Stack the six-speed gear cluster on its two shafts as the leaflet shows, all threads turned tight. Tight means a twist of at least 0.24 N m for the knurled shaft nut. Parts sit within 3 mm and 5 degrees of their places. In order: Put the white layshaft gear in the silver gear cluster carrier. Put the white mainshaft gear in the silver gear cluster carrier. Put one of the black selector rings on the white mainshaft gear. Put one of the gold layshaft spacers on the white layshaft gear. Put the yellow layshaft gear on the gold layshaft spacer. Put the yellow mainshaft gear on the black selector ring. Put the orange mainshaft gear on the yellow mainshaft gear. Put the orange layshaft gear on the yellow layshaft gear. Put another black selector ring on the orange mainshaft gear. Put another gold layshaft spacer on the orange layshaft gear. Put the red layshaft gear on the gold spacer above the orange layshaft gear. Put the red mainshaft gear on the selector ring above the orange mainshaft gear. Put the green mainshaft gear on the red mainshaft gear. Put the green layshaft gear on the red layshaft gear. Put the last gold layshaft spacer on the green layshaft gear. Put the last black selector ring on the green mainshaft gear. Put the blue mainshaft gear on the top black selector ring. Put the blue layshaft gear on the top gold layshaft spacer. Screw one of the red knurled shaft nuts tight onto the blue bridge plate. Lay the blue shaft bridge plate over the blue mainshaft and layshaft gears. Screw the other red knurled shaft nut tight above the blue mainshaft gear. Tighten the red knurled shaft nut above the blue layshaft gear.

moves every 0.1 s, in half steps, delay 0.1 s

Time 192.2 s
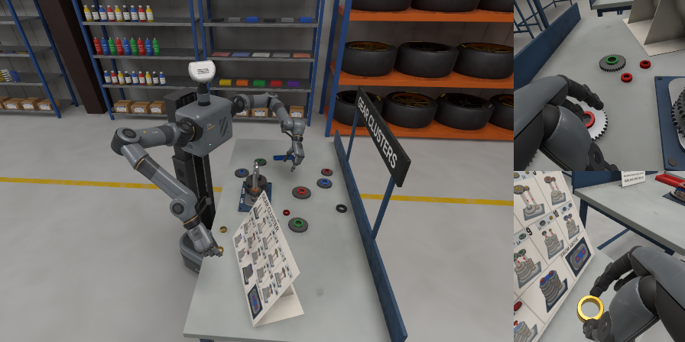C536 R464713426537591519535505407016t515523623i525565624m506545564r486543556e372635491 L548721580460591485454495589057t516504624i528404625m506456575r487460567e520671691

R530466574503462501500 L562518536500480500500
R533468574500462500500 L562518536500480500500
R533472574500462500500 L562518536500480500500
R530474574500462500500 L562518536502478499500
R531476575500462500500 L561516534502478499500
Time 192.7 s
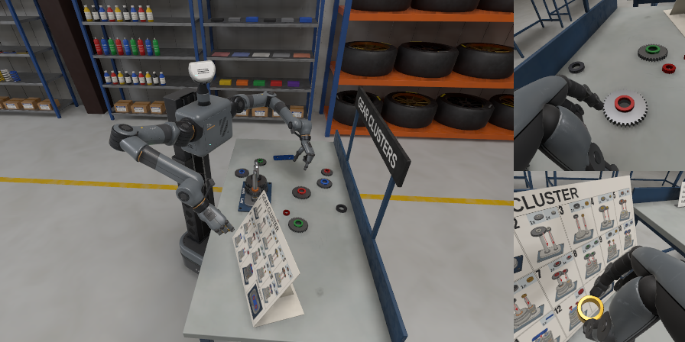C536 R472705447528591531565506424016t515523623i525565624m506545564r486543556e369632494 L565726589464590477438495578057t516504624i528404625m506456575r487460567e518670694

R532480577503464501500t505519495 L561518534500480500500
R533484579503464501500 L562518536499480498500
R533486579500462500500 L562518536499478498500
R533484579500462500500t504515497i499485495 L560518537502478499500e506504494
R533486579501464502500t504517496i498483494 L559518535502480499500e506502494
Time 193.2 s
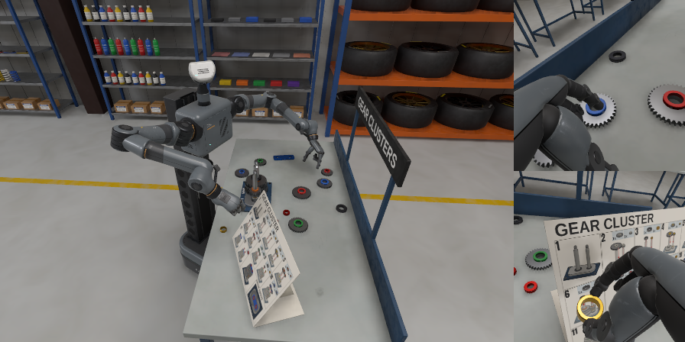C536 R481700469515591538588506452015t516523623i525566625m506545564r486543556e370632493 L583731599469590470423495564057t516504624i528404625m506456575r487460567e518671694

R533486579502464499500t504511498i499489497m500500499 L561518534500480500500
R533486579502462499500t503509498i499491497 L560518532500480500500
R533486579500462500500t503508499i499492498 L554516531502482499500
R532486577500464500500t502508499i499492498 L550514529502486499500
R533486579503464501500e545502477 L545512525500490500500
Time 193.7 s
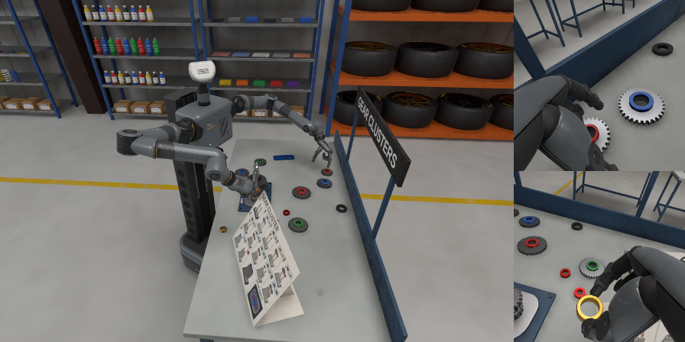C536 R490696491500591541599506486017t517522623i525566625m506545563r486543556e377634488 L599736608475591466413495549057t516504624i528404625m506456575r487460567e520674691

R533486579503464501500i499492498 L539510522499494498500
R533484579500464500500 L533508517499496498500
R532488580500468500500 L522506512
R533486582500472500500
R527486573500480500500
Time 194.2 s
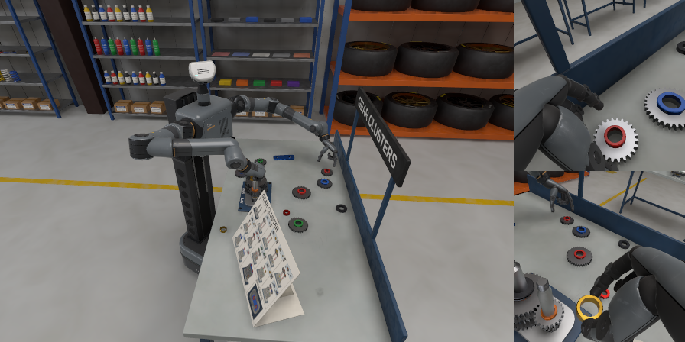C536 R498692513487591539598507518017t517522624i525566625m506545563r486543556e391635482 L608738612477590464411495546057t516504624i528404625m506456575r487460567e522678687

R522488558502490499500
R513494537
hold
R501498502500500500500
R499500498
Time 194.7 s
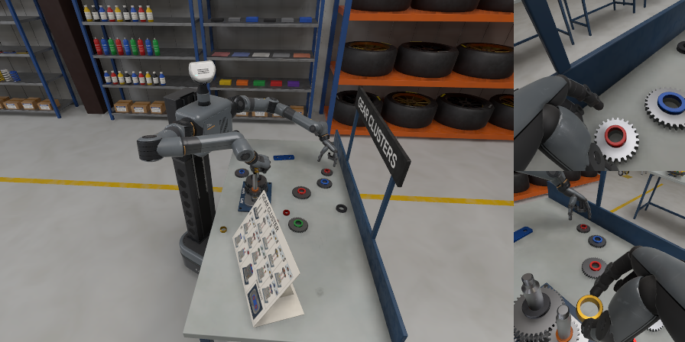C536 R502690524484591538596506526017t517522624i525566625m506545563r486543556e400635480 L608738612477590464411495546057t516504624i528404625m506456575r487460567e522678687

hold
L501500502
R499498503 L502502499
R496498515 L503510491
R490500528t500508499 L504522481
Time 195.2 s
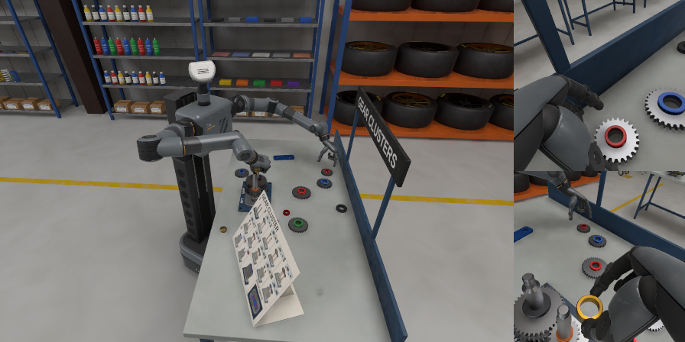C536 R502690525484591538596506526017t517522624i525566625m506545563r486543556e400635480 L608739612477590464411495546057t516504624i528404625m506456575r487460567e522678687

R489504534 L504532478
R491508533 L506540479
R492518524 L504540485
R496528512 L502536492
R496532505 L499528498
